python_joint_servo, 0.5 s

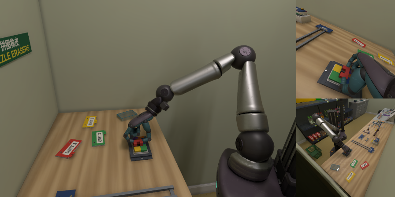R joints 69 42 78 115 -12 28 -22, 481 68 29, -13 28 -95, 85 53 4, 21, tips 17 22 107, 17 70 108, 6 45 63, -10 43 56, -22 41 51. Torso joints 545. Base. Camera 227 640 512, 32 -85 -41, -93 -37 4
arm.servo_j([1.201, 0.733, 1.357, 2.002, -0.213, 0.486, -0.383])
arm.gripper.move(0.021)
arm.move_thumb(0.017, 0.022, 0.107)
arm.move_index(0.017, 0.070, 0.108)
arm.move_middle(0.006, 0.045, 0.063)
arm.move_ring(-0.010, 0.043, 0.056)
arm.move_little(-0.022, 0.041, 0.051)
torso.move(0.545)
base.move(0.000, 0.000, 0.000)

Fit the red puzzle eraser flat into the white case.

arm.servo_j([1.198, 0.742, 1.345, 2.012, -0.219, 0.470, -0.389])
arm.gripper.move(0.006)
arm.move_thumb(0.017, 0.029, 0.104)
arm.move_index(0.018, 0.062, 0.105)
arm.move_little(-0.021, 0.041, 0.051)
